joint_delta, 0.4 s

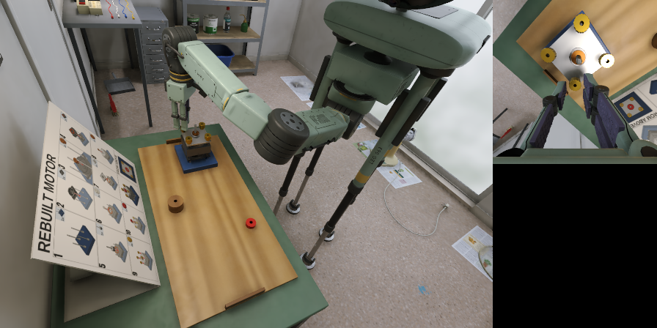R joints -5 103 76 97 75 101 146, 578 -357 151, 0 0 -100, 88 48 0, 27. Torso joints 571. Base. Camera 975 207 646, -58 -42 -69, -68 72 14

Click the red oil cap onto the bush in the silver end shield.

R431533452525452531424517 B500500500
